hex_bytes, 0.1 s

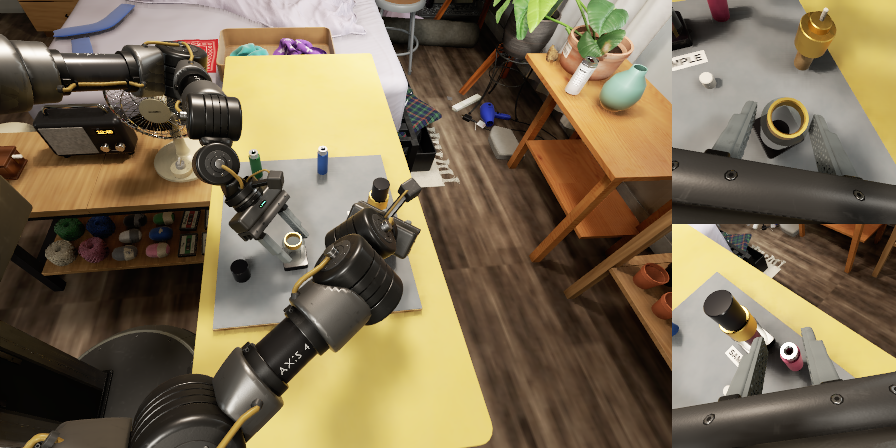R 134 536 395, 40 64 65, 85 0 -52, 36. L -58 597 374, 63 70 -33, -46 0 -89, 55. Base. Camera 666, 4 81 58, 100 -4 0

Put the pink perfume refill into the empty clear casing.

7B380085D800800800A588557E67717F17FF804732800800800
